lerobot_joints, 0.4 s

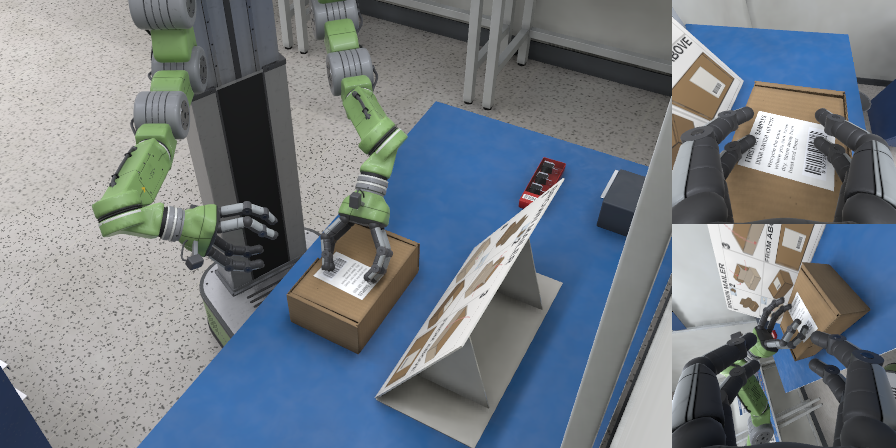R joints 37 -2 83 21 114 -130 144, 564 -276 204, 42 81 -42, -20 -37 -91, 59, tips 18 -38 147, 18 38 147, -18 38 147, -18 -38 147. L joints -22 5 56 43 49 -72 70, 642 -143 111, 45 -64 -63, -84 -55 -4, 68, tips 19 42 147, 18 -42 147, -18 -42 146, -18 45 146. Torso joints 760. Base. Camera 1447 -646 1180, -61 36 -71, 55 83 -5
{"right_j1.pos": 36.7, "right_j2.pos": -2.1, "right_j3.pos": 82.5, "right_j4.pos": 21.0, "right_j5.pos": 113.5, "right_j6.pos": -129.6, "right_j7.pos": 143.6, "right_grip.pos": 47, "right_thumb_x.pos": 18.3, "right_thumb_y.pos": -37.5, "right_thumb_z.pos": 146.5, "right_index_x.pos": 18.4, "right_index_y.pos": 37.8, "right_index_z.pos": 146.7, "right_middle_x.pos": -18.4, "right_middle_y.pos": 38.1, "right_middle_z.pos": 146.9, "right_ring_x.pos": -18.4, "right_ring_y.pos": -37.8, "right_ring_z.pos": 146.8, "left_j1.pos": -22.1, "left_j2.pos": 5.1, "left_j3.pos": 56.4, "left_j4.pos": 42.6, "left_j5.pos": 48.6, "left_j6.pos": -72.1, "left_j7.pos": 70.2, "left_grip.pos": 54, "left_thumb_x.pos": 18.5, "left_thumb_y.pos": 42.1, "left_thumb_z.pos": 146.6, "left_index_x.pos": 18.4, "left_index_y.pos": -42.0, "left_index_z.pos": 146.8, "left_middle_x.pos": -18.4, "left_middle_y.pos": -42.3, "left_middle_z.pos": 146.4, "left_ring_x.pos": -18.4, "left_ring_y.pos": 45.2, "left_ring_z.pos": 145.8, "t1.pos": 760.3, "forward.pos": 0.0, "left.pos": 0.0, "turn_left.pos": 0.0}

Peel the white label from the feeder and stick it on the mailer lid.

{"right_j1.pos": 36.7, "right_j2.pos": -1.5, "right_j3.pos": 82.1, "right_j4.pos": 20.7, "right_j5.pos": 113.6, "right_j6.pos": -129.7, "right_j7.pos": 143.5, "right_grip.pos": 47, "right_thumb_x.pos": 18.2, "right_thumb_y.pos": -37.1, "right_thumb_z.pos": 146.5, "right_index_x.pos": 18.4, "right_index_y.pos": 38.2, "right_index_z.pos": 146.7, "right_middle_x.pos": -18.4, "right_middle_y.pos": 38.5, "right_middle_z.pos": 147.0, "right_ring_x.pos": -18.4, "right_ring_y.pos": -38.2, "right_ring_z.pos": 146.9, "left_j1.pos": -23.2, "left_j2.pos": 4.5, "left_j3.pos": 55.8, "left_j4.pos": 42.7, "left_j5.pos": 47.1, "left_j6.pos": -70.8, "left_j7.pos": 70.2, "left_grip.pos": 62, "left_thumb_x.pos": 18.5, "left_thumb_y.pos": 47.2, "left_thumb_z.pos": 146.6, "left_index_x.pos": 18.4, "left_index_y.pos": -47.1, "left_index_z.pos": 146.8, "left_middle_x.pos": -18.4, "left_middle_y.pos": -47.3, "left_middle_z.pos": 147.2, "left_ring_x.pos": -18.4, "left_ring_y.pos": 76.3, "left_ring_z.pos": 141.9, "t1.pos": 759.7, "forward.pos": 0.0, "left.pos": -0.1, "turn_left.pos": 0.0}
